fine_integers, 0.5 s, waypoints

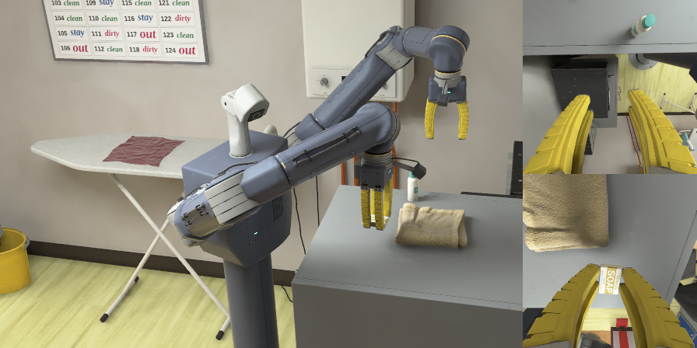R 560 -156 68, -1 -1 -100, 26 -97 0, 33. L 545 219 132, 0 1 -100, -90 -43 0, 60. Camera 1333 -1443 946, -58 68 -44, 78 62 -8
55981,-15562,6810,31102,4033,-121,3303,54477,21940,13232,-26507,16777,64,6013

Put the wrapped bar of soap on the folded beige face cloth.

62929,-3277,6037,30784,6265,-10,2340,54472,21948,13230,-26516,16784,50,5911
